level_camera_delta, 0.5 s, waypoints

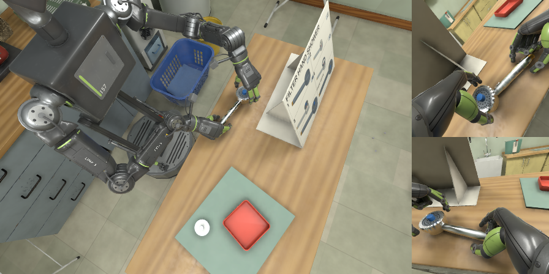R 2 767 337, 43 72 54, 78 0 -63, 29, tips 15 16 124, 15 77 125, 6 43 74, -10 40 67, -21 39 60. L 94 737 449, 0 100 0, -61 0 80, 82, tips 15 2 125, 24 -95 126, 6 -95 125, -10 -40 66, -21 -40 60. Base. Camera 783, -9 94 33, 100 9 0

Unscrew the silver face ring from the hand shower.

R500499500500500500481t500513500i500488500m500500499r500500500l499500500 L501499499499500500501t500500500i500500500m500501500r500500500l500500500 B500500500
